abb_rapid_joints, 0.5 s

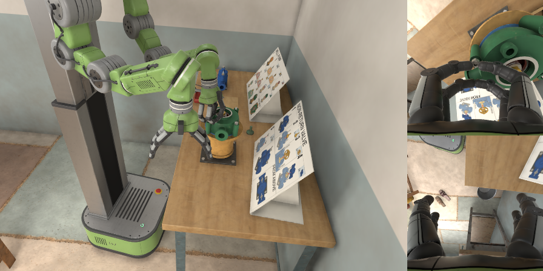R joints 24 -22 92 46 112 157 72, 445 -361 307, 0 -1 -100, 96 28 0, 126, tips 18 -82 142, 18 82 142, -18 82 142, -18 -82 142. L joints -33 2 39 76 128 134 50, 483 -58 217, 16 -7 -98, 39 92 0, 8, tips 19 12 130, 18 -12 130, -18 -6 130, -18 6 130. Torso joints 831. Base. Camera 619 -922 836, -15 77 -62, 97 23 5
T_ROB_R: MoveAbsJ [23.7,-22.0,91.9,46.4,111.9,156.6,72.5], vmax, fine, tool0;
T_ROB_R: g_MoveTo 126.1;
T_ROB_R: Set_thumb [18.5,-82.2,142.0];
T_ROB_R: Set_index [18.4,82.0,141.8];
T_ROB_R: Set_middle [-18.4,82.3,142.2];
T_ROB_R: Set_ring [-18.4,-82.2,142.0];
T_ROB_L: MoveAbsJ [-33.5,1.6,38.6,75.8,128.1,134.3,50.0], vmax, fine, tool0;
T_ROB_L: g_MoveTo 7.6;
T_ROB_L: Set_thumb [18.7,12.0,129.9];
T_ROB_L: Set_index [18.4,-11.6,130.5];
T_ROB_L: Set_middle [-18.4,-6.0,130.0];
T_ROB_L: Set_ring [-18.4,6.4,129.8];
Set_torso [830.8];
Set_base [0.0,0.0,0.0];

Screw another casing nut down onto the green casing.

T_ROB_R: Set_thumb [18.5,-82.7,141.5];
T_ROB_R: Set_index [18.4,81.7,141.8];
T_ROB_R: Set_middle [-18.4,82.2,142.2];
T_ROB_R: Set_ring [-18.4,-82.1,142.2];
T_ROB_L: MoveAbsJ [-30.2,-0.7,46.8,67.0,137.6,136.1,-13.9], vmax, fine, tool0;
T_ROB_L: g_MoveTo 0.0;
T_ROB_L: Set_thumb [18.7,9.0,128.2];
T_ROB_L: Set_index [18.4,-8.3,128.3];
T_ROB_L: Set_middle [-18.4,-2.9,128.3];
T_ROB_L: Set_ring [-18.4,3.0,128.1];
